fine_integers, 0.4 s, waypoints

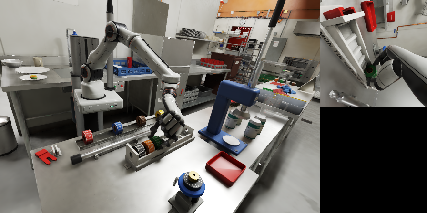R 772 107 66, 11 -69 -72, 99 15 0, 31, tips 21 30 176, 21 102 178, 9 64 89, -14 60 80, -31 59 73. Camera 1182 -205 448, -74 54 -41, 54 83 13
77150,10716,6552,16188,18753,-6530,3141,2146,3048,17637,2147,10241,17796,915,6396,8917,-1399,6030,7980,-3122,5924,7256

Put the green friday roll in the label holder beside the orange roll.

77167,10737,6543,16183,18761,-6526,3722,2150,2577,17643,2156,10729,17806,918,6398,8908,-1412,5912,7962,-3068,5920,7256
